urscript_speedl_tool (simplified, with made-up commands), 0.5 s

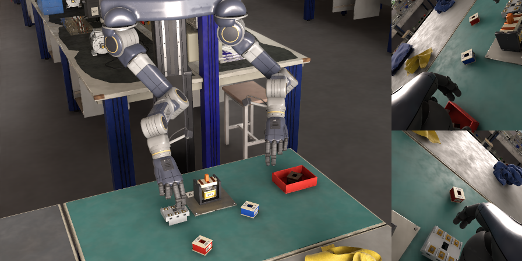R -96 900 1356, 0 100 1, 38 1 -92, 68, tips 15 5 124, 24 88 126, 6 88 125, -10 41 66, -22 39 59. L 227 875 1559, 1 100 0, 13 0 99, 54, tips 15 -12 124, 24 -81 125, 6 -81 125, -10 -40 66, -21 -39 60. Base. Camera 975, -2 44 90, 100 3 0

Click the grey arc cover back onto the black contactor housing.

right: speedl(in_tool([-0.009, 0.003, 0.022, 0.00, 0.00, 0.00]), a=5)
right: rq_move(75)
right: set_thumb([0.000, 0.000, 0.000])
right: set_index([0.000, 0.000, 0.000])
right: set_middle([0.000, 0.000, 0.000])
right: set_ring([0.000, 0.000, 0.000])
right: set_little([0.000, 0.000, 0.000])
left: speedl(in_tool([0.000, 0.000, 0.000, 0.00, 0.00, 0.00]), a=5)
left: rq_move(112)
left: set_thumb([0.000, 0.000, 0.000])
left: set_index([0.000, 0.000, 0.000])
left: set_middle([0.000, 0.000, 0.000])
left: set_ring([0.000, 0.000, 0.000])
left: set_little([0.000, 0.000, 0.000])
set_base([0.000, 0.000, 0.000])
